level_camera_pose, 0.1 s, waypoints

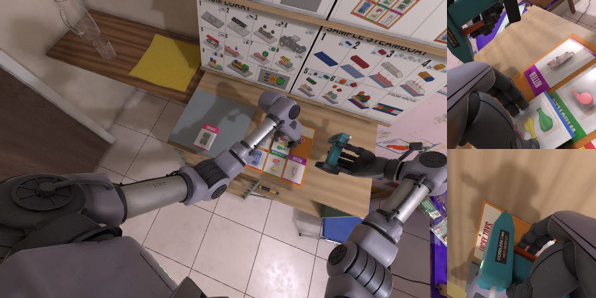R 392 594 236, -81 4 59, 7 100 3, 46, tips 14 27 124, 24 87 125, 5 88 126, -14 81 122, -35 81 110. L 247 711 306, -1 100 0, -93 -1 37, 37, tips 15 -19 124, 23 -72 125, 5 -72 125, -12 -43 55, -28 -40 51. Base. Camera 744, 0 93 36, 100 0 0
R598649309419504559507600503046t500500500i500500500m500500500r500500500l500500500 L562678327499600500407499537037t500500500i500500500m500500500r500500500l500500500 B500500500

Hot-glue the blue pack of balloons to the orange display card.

R598648309419504558507600503045t501499500i500498500m500498500 L562681327499600500407499537023t502485497i499507498m500508497r500501501l500501501
